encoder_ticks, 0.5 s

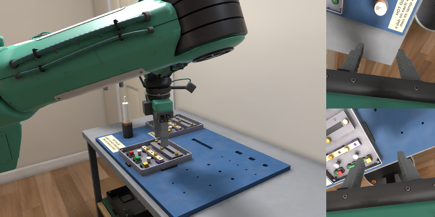R joints 110 36 -113 117 -80 73 -90, 493 -131 132, 0 0 -100, -23 -97 0, 60. L joints 100 58 -87 118 100 -97 -20, 497 269 221, 0 -1 -100, -99 -17 0, 60. Torso joints 578. Base. Camera 156 -785 438, 45 85 -28, 87 -48 -5
3304,2460,758,3383,1134,2878,1020,60,3187,2709,1056,3387,3187,942,1820,60,578,0,0,2048

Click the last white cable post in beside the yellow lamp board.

3306,2547,738,3396,1115,2890,950,60,3187,2709,1056,3387,3187,942,1820,60,577,0,0,2048
